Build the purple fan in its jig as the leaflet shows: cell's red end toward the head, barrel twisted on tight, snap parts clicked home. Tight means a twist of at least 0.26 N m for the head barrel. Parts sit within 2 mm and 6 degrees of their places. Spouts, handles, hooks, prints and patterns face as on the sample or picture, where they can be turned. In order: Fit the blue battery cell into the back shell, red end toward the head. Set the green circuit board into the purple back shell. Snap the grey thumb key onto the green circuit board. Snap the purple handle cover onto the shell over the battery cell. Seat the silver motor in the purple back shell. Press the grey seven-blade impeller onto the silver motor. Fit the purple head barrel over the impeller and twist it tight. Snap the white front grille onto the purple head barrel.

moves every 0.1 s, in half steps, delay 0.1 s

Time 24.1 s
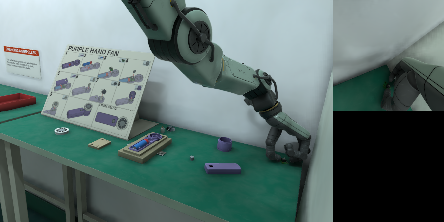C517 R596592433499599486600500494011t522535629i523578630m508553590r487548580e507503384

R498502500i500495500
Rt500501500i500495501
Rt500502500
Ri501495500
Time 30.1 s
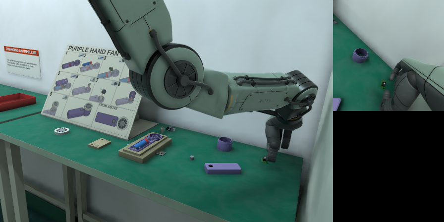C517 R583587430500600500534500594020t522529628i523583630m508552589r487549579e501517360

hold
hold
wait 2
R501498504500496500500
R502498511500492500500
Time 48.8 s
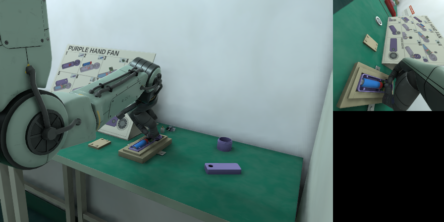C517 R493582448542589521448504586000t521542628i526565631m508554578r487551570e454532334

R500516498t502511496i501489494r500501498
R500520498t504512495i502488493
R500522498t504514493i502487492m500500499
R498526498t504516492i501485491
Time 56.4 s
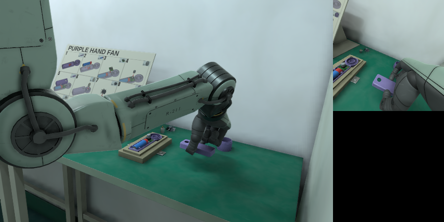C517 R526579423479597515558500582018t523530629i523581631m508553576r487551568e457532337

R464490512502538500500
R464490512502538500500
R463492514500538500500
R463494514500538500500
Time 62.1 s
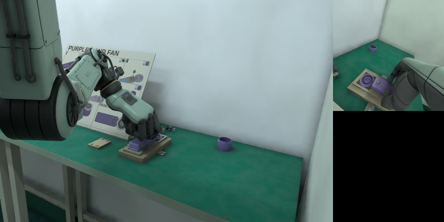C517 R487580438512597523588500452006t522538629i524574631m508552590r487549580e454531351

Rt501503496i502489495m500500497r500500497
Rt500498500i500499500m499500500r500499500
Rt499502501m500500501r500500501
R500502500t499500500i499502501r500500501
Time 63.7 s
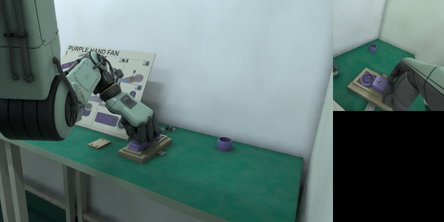C517 R487582438513596524588500452001t523542626i525571628m508553588r487548579e454531351

Rt501512497i502490497m500500496r500500497
Rt500506500i501495500m500500496r500500497
Rt499504501i499497501m500500496r500500497
Rt499502502i499499502m500500496r500501497
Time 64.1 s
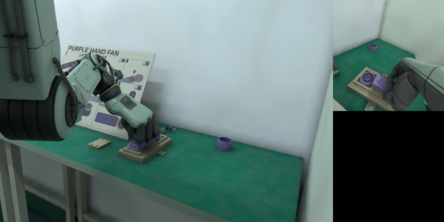C517 R487583438513596524588500452000t525548623i526564625m508552583r487548574e454531351

Rt499500503i499501503m500500496r500501497
Rt499498504i499503504m500500497r500501497
R502528498t499497504m500500498
R502518498t498494505i498507505m500500502r500500501
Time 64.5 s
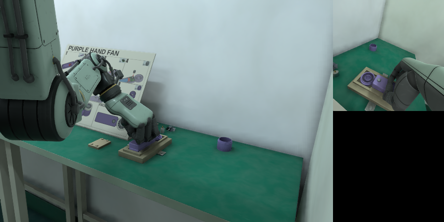C517 R487583439512596524588501452000t524548623i526564625m508552578r487550570e454531351

R502506500t498488506i497514506m500500506r500499506
R500496500t498483505i497518505m500500510r500500508
R502488502498498500500t499483505i497517504r500499507
R506484513498488502500t499485504i498512502m500500506r500500505
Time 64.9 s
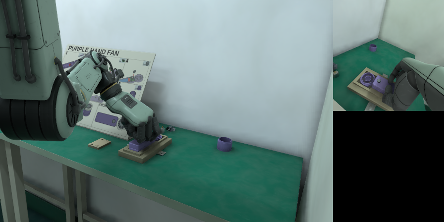C517 R487582439512597523588500452005t523540627i524575629m508552584r487549575e454531351

R510480526496476501500t500494501i500504501
R515486533494468501500t500500499i500499500r500500501
R516494537493464503500
R516496539493464503500
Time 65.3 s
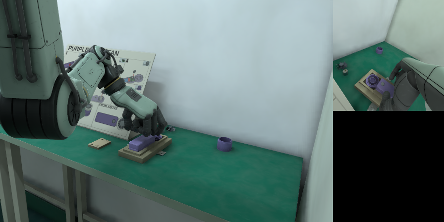C517 R489578444507598520595500470021t522528629i523584631m508552590r487549580e454531353

R516496539494464501500t500501500
R516496539494464501500
R516496539492464501500
R516498537492464499500
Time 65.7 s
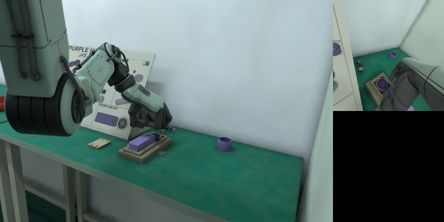C517 R492577453500599515600501497019t522530629i523584631m508552590r487549580e456530356

R514498537494464499500
R514496537494464499500
R513496534494466497500
R513498533494466497500
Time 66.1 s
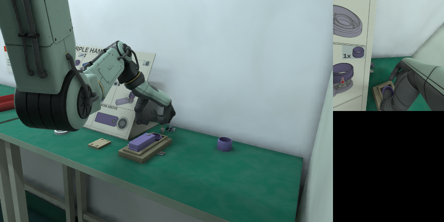C517 R495577460497600509598501522019t522530629i523584631m508552590r487549580e457530359

R511500532494464497500
R511500530494464497500
R510500528494464497500
R510498526495464495500
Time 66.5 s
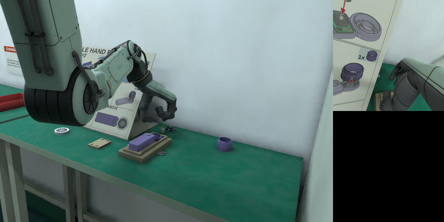C517 R498577468498600503587500550019t522530629i523584631m508552590r487549580e460528363

R508500524495466495500
R509502522495466495500
R507502521495464495500
R505500519495464493500
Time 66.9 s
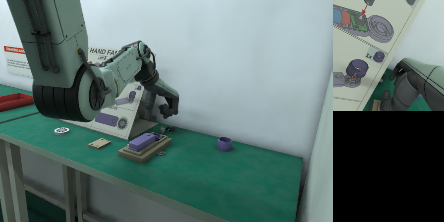C517 R500577472501600498572500569019t522530629i523584631m508552590r487549580e461528365

R505502517497464493500
R504504515497464493500
R504504513497466493500
R504504511497466493500
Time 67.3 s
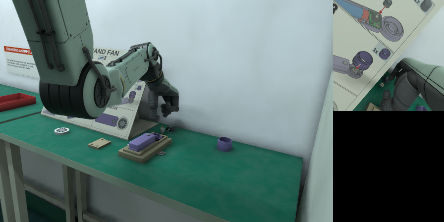C517 R501577476507600496550500586019t522530629i523584631m508552590r487549580e463527367

R503504509497464493500
R501504508499464494500
R501506506499464494500
R501506506499464492500
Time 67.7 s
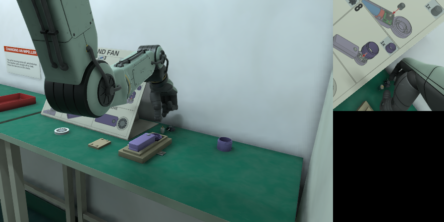C517 R502578478514599496525500597019t522530629i523584631m508552590r487549580e465526368

R503506507499464492500
R503506507499464492500
R503508507501464492500
R501510504501466494500
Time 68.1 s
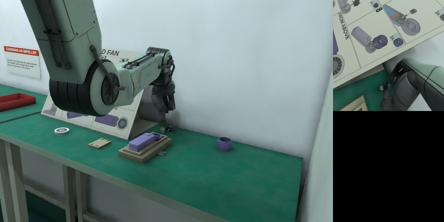C517 R502580480521598500497500600019t522530629i523584631m508552590r487549580e467526369

R501510504501468494500
R502512502501476494500
R502514500501486496500
R500510498
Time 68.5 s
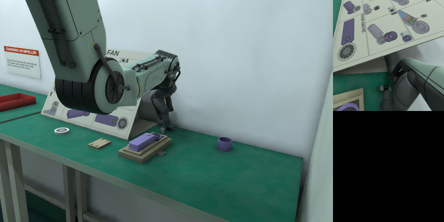C517 R503582481525597506474500597019t522530629i523584631m508552590r487549580e469525370

hold
hold
hold
hold
R500506500t500503500i500496500
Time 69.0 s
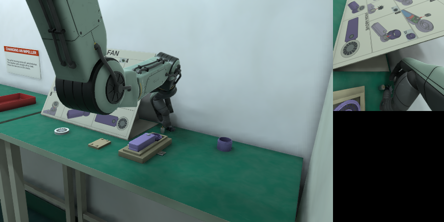C517 R503583481525597507472500596019t522530629i523584631m508552590r487549580e469525370

R500514500t500504500i501495500
R500522500t500504500i501495500
R500524500i501495500
R500522500t500502500i500495500
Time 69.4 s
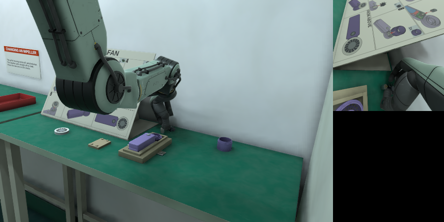C517 R503587481525597507472500596013t522534629i523578631m508552590r487549580e469525370

R502516500t500502500i500495500
R502508500t500503500i501495500
R500502500t500503500i501495500
Rt500503500i501495500
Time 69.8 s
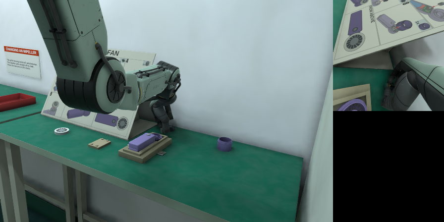C517 R503590481525597507472500596006t522537629i524572631m508552590r487549580e469525370

Rt500503500i500495500
Rt500500499i500499499
Rt500503498i500497497m500500497r500500498
Rt501506497i501494496m500499496r500500496
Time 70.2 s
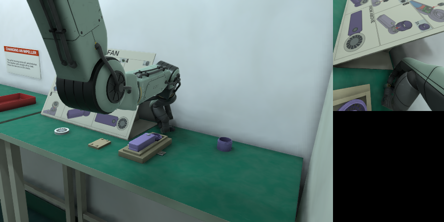C517 R503590481525597507472500596004t522538629i524569630m508552589r487549579e469525370

Rm500500496
R500498500t501508497i501493497m500500496r500500496
R500490500m500500496r500500497
R500482498500500502500m500500496r500500497
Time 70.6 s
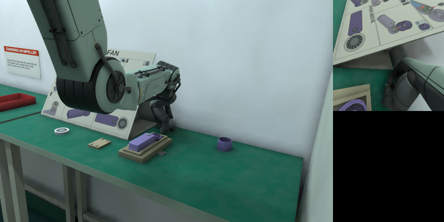C517 R503589481525597507472500596002t522539628i525568630m508552584r487549575e469525370

R501474494496498512500m500500496r500501497
R502472488492496523500
R502478486491494529500m500500496r500501497
R503484484491494533500
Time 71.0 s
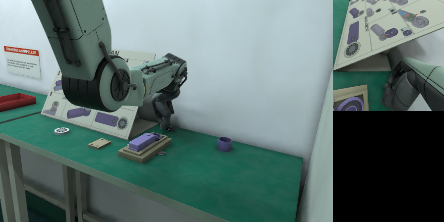C517 R503584479514599504470500595002t522539628i524568630m508552579r487550571e471524371

R501488482488494535500m500501498r500501497
R501488482488494535500
R501490480488494535500m500502499r499502498
R500490476487492532500
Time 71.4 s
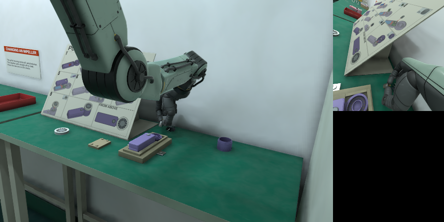C517 R502581474486599495465500594003t522539628i524568630m508553576r486551567e480520378

R496486465490490523500
R489482454496486510500
R485486455503488492500
R483490465510490477500
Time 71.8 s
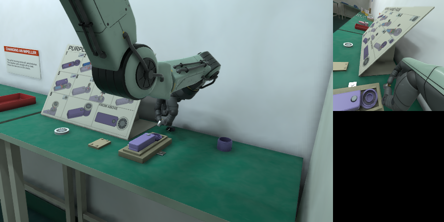C517 R500578466477597490458499591003t522539628i524568630m508554576r486552567e482519377

R484496471513492470500
R488498476515494468500
R490498476515494468500
R490498476515494468500
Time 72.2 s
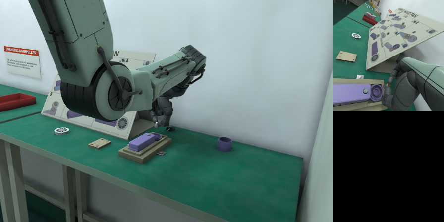C517 R498577461500600500453500588003t522539628i524568630m508554576r486552567e473526365

R489502478517494470500
R489506480516494474500
R494510487509496483500
R499514494503498492500
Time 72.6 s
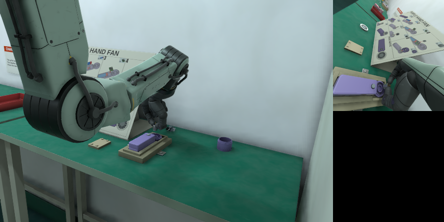C517 R497578456520597512449500586003t522539628i524568630m508554576r486552567e464530352

R500512498
hold
hold
hold
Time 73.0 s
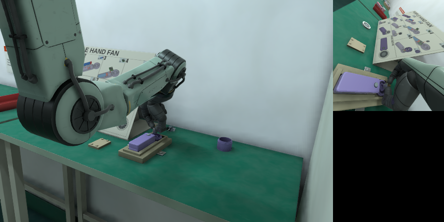C517 R497580456522597513449500586003t522539628i524568630m508554576r486552567e462531350

hold
hold
R500506502498500498500
R500514502495500495500
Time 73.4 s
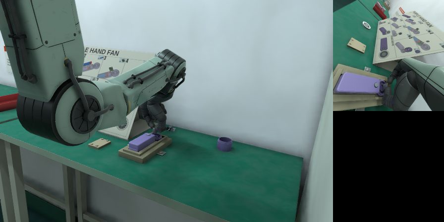C517 R497580456522597513449500586003t522539628i524568630m508554576r486552567e462531350

R500518502
R500516502
R500514500498500500500
R500512500
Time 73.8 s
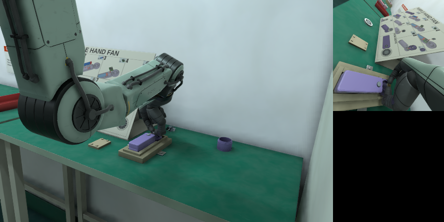C517 R497584456524596510449504586003t522539628i524568630m508554576r486552567e463531351

hold
hold
hold
hold
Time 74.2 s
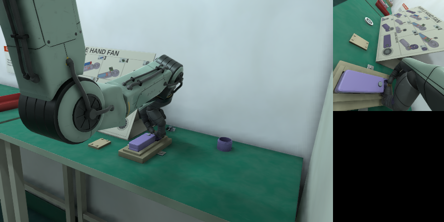C517 R497585456524596510449504586003t522539628i525568630m508554576r486552567e463531351

hold
hold
R500502500
Rt501512495i502489495m500500501r500499501
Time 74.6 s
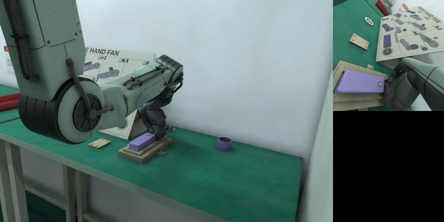C517 R497585456524596510449504586003t522539628i525568630m508554576r486552567e463531351

R500504500t502518492i503484491
R500508500t502518491i503483490
R500514498t503518491i503482490
R498520498m500500499
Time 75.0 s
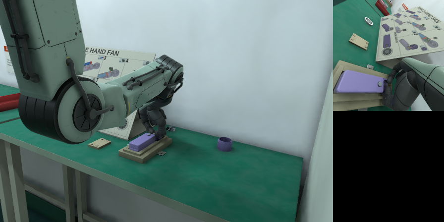C517 R497584456524596511449503586003t521539628i526567630m508554577r486551568e463531351

R498526498
R498530498
R500534498
R500534498
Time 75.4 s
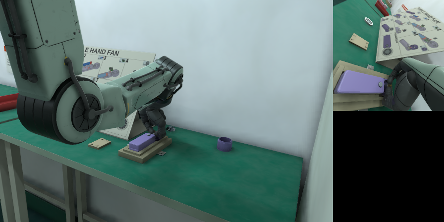C517 R497585457524596512449502586003t521538628i525567629m508554576r486551568e463531351

hold
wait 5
R500538498
R500540498
R500544498
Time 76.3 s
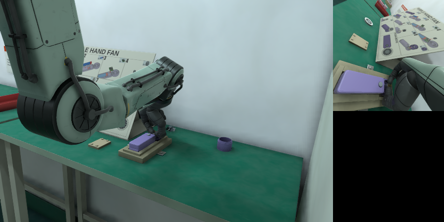C517 R497585457524596512449502586003t521538628i525566629m508554576r486551568e463531351

R500546498
hold
R500546498
hold
hold
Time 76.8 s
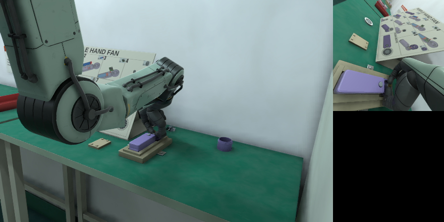C517 R497585457523596513449501586003t521538628i525566628m508554576r486551568e463531351

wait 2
R500524500t502510497i501492497
R500506500t500501500i500499500
R500502502t500499500i500500499
R500502502i500501499
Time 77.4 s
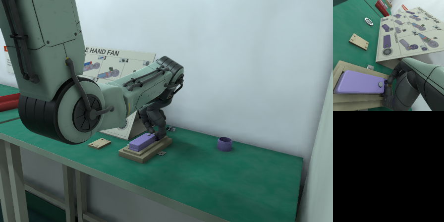C517 R497585457523597511448503586004t521538628i525567629m508554576r486551568e463531351

R500500500t500498500
Rt500498500i500502500
R500494500t500496500i500504500
R500488498
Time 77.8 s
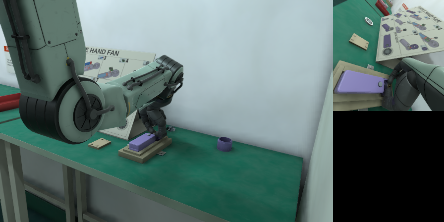C517 R497585456524597510449504586007t520535628i525568628m508554576r486551568e463531352

R501484496i499505501m500499502r500499502
R501486494t501501500i499505501m500499507r500498506
R501492496t502502501i499504502m500498509r501497508
Rt501503500m499499509r501499507
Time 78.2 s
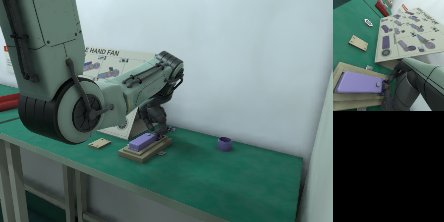C517 R497582456524596510449504586012t521533628i524574629m508553579r486550571e463531351

Rm499500506r500500505
Rt500501500i499501500m500501504r500500503
Rr500500502
hold
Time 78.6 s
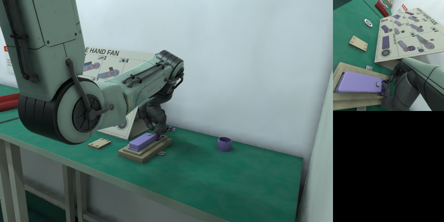C517 R497581456524597510449504586010t522535628i523577631m508553589r487548579e462531351

Rm500500501
hold
Rt500502500i500498500
Rt501505500i501495500
R500502500
Rt500503500i500495500
Ri500495500
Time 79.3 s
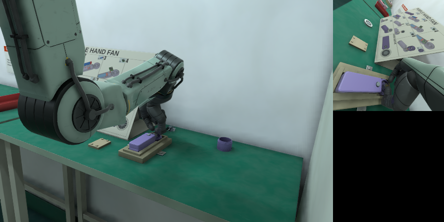C517 R497582456524597510449504586004t523540629i524572631m508553590r487549579e463531351

Ri501495500
R500502500t500502500i501495500
Rt500504500i501495500
Rt500504500i499500500
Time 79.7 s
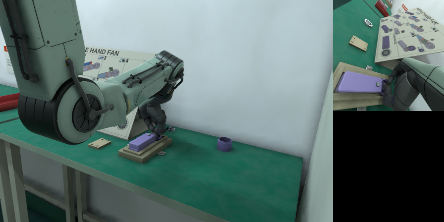C517 R497582456524596510449504586000t522541629i525567631m508553590r487549579e463531351

Rt500504500i499502500
Rt500504500
R500506500t500504500
R500512500t501503498i501496498
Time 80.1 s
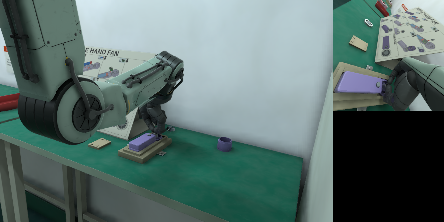C517 R497582456524596510449504586000t522546629i525567631m508553590r487549579e463531351

R500518500m500500498r500500499
R500524498m500500497r500500498
R500528498i500497500
R502532498m500500498r500500498
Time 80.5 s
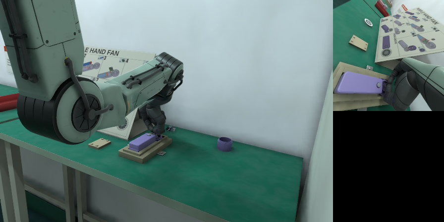C517 R497583456524596511449503586000t522546627i525566629m508553588r487549578e463531351

R502538498
R503540496t501505500i500497501m500500498r500500498
R503542496
Rt501506500i500496501
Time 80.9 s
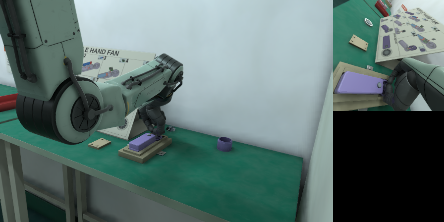C517 R497583456524596511449503586000t522545626i525565627m508553586r487549576e463531351

hold
Rt502507500i501495500m500500499r500501499
hold
Rt502508499i501494500m500500498
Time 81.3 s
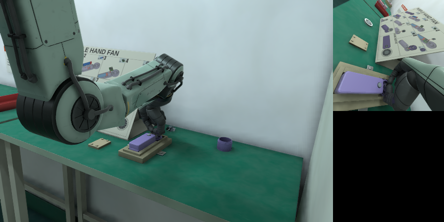C517 R497584456524596511449503586000t521546625i526564626m508553584r487549575e463531351

R500538498
Rt502509499i500494500r500500499
hold
hold
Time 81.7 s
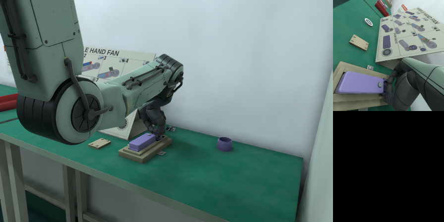C517 R497584456524596511449503586000t521546625i526563626m508553582r487550573e463531351

Rt503511498i501493499m500500499r500500499
hold
R502540498
R504540499t503512497i501492498m500500499r500500499
R506542499
R508544499t503513497i501491498m500500499
hold
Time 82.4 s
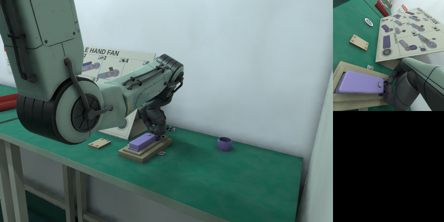C517 R497584456524597511449503586000t521546625i526563626m508553581r487550572e463531351

Rt503514496i502490498m500500499r500501499
hold
Rt503515496i501489497m500500499
hold
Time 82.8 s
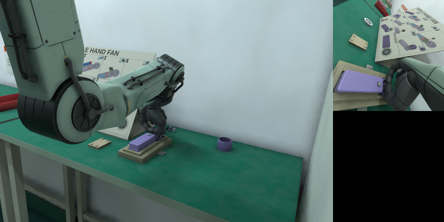C517 R497584456524597511449503586000t523546625i531562625m508553580r487551571e463531352

Rt503517495i498489497m500500499r500500499
hold
Rt505518494i502487496m500500499r500500499
hold
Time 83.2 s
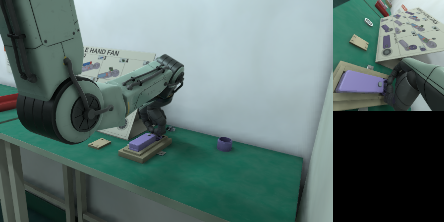C517 R497584456524597511449503586000t520545625i527563626m508553579r487551570e463531352

R504538499t503510497i501492498
R504524501t500501500i500499500
R502512500t500499500i499500500m500500501
R502504500i499501500
